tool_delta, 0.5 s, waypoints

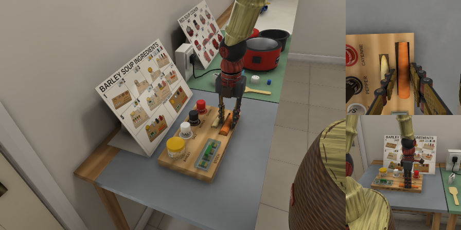R 155 564 658, 1 100 -1, 89 -1 -45, 32. Camera 618, -6 62 78, 100 9 0

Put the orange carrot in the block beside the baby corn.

R497490410509531474528
